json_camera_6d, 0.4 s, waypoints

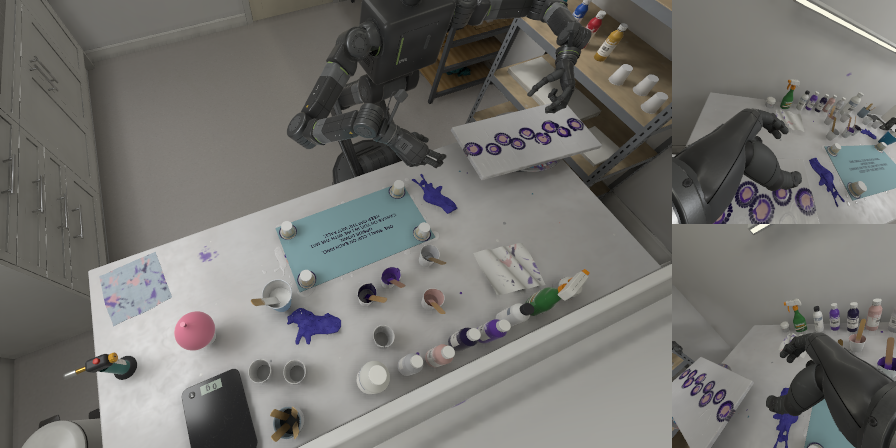R 285 -221 991, 72 -8 69, 47 78 -41, 63, tips 15 8 124, 24 86 125, 6 86 125, -10 40 66, -22 39 60. L 659 -398 1082, -72 61 33, -47 -78 41, 63, tips 15 -8 125, 24 -86 126, 6 -86 125, -10 -40 66, -22 -39 60. Base. Camera 1097, 0 -46 -89
{"right": {"position": [0.285, -0.221, 0.991], "rotation": [0.506, -0.618, -0.601, 0.470, 0.782, -0.409], "gripper": 0.063, "thumb": [0.015, 0.008, 0.124], "index": [0.024, 0.086, 0.125], "middle": [0.006, 0.086, 0.125], "ring": [-0.010, 0.040, 0.066], "little": [-0.022, 0.039, 0.060]}, "left": {"position": [0.659, -0.398, 1.082], "rotation": [-0.509, -0.143, -0.849, -0.468, -0.781, 0.413], "gripper": 0.063, "thumb": [0.015, -0.008, 0.125], "index": [0.024, -0.086, 0.126], "middle": [0.006, -0.086, 0.125], "ring": [-0.010, -0.040, 0.066], "little": [-0.022, -0.039, 0.060]}, "base": [0.000, 0.000, 0.000]}

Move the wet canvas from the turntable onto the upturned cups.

{"right": {"position": [0.286, -0.221, 0.991], "rotation": [0.504, -0.612, -0.610, 0.470, 0.786, -0.401], "gripper": 0.064, "thumb": [0.015, 0.007, 0.124], "index": [0.024, 0.086, 0.125], "middle": [0.006, 0.086, 0.125], "ring": [-0.010, 0.041, 0.065], "little": [-0.021, 0.039, 0.059]}, "left": {"position": [0.659, -0.397, 1.082], "rotation": [-0.512, -0.143, -0.847, -0.466, -0.782, 0.414], "gripper": 0.063, "thumb": [0.015, -0.008, 0.125], "index": [0.024, -0.086, 0.126], "middle": [0.006, -0.086, 0.126], "ring": [-0.010, -0.039, 0.065], "little": [-0.022, -0.039, 0.060]}, "base": [0.012, 0.089, -0.055]}
